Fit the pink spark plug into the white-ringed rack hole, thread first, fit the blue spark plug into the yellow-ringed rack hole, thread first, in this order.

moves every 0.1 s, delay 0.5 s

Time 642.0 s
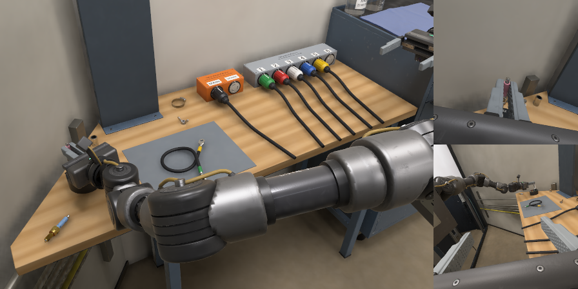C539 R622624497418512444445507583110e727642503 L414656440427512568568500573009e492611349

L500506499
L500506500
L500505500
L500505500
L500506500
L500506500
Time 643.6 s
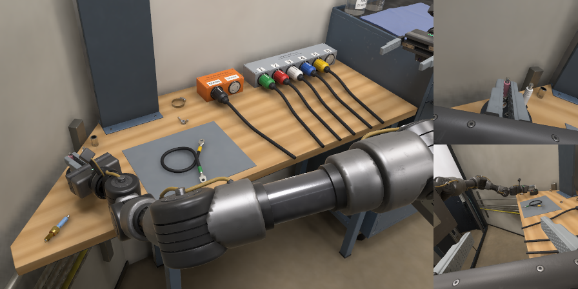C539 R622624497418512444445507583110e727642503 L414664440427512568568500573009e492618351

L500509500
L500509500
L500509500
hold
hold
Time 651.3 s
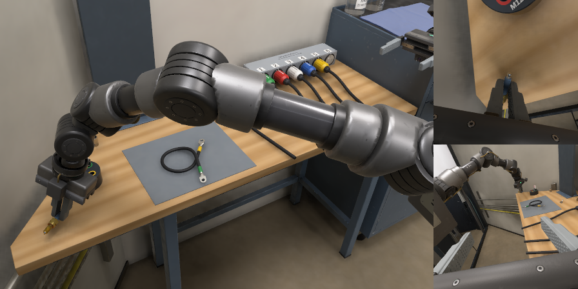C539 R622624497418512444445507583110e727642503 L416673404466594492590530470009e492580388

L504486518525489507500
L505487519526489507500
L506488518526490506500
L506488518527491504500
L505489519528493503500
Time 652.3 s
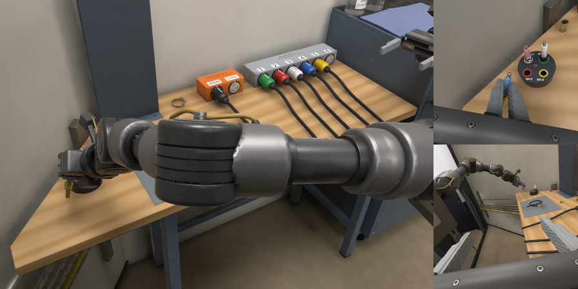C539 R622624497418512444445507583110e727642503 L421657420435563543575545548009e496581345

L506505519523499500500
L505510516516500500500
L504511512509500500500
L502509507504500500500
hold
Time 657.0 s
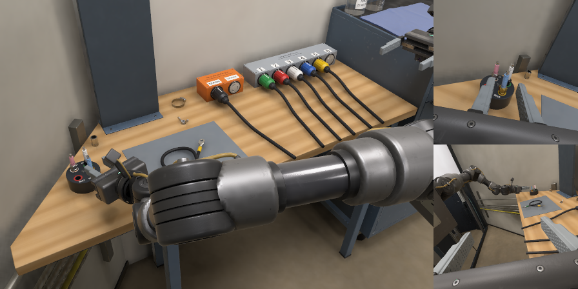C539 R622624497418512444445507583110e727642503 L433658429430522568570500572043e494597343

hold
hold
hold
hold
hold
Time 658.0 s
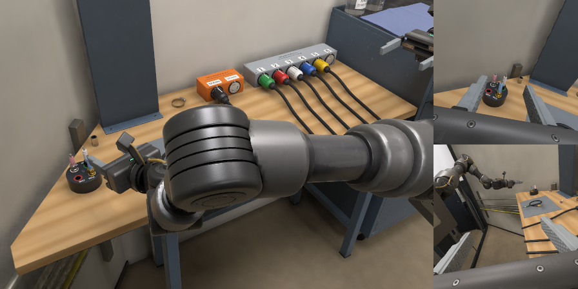C539 R622624497418512444445507583110e727642503 L442642421430522568570500572060e500575339

hold
hold
hold
hold
hold
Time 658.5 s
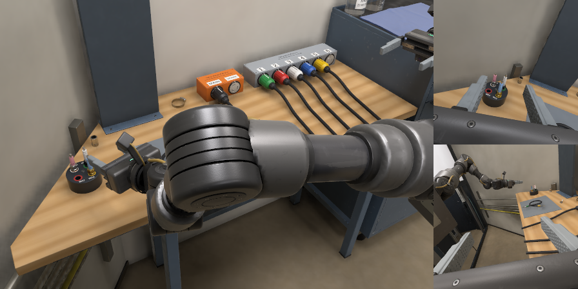C539 R622624497418512444445507583110e727642503 L442642421430522568570500572060e500575339

done
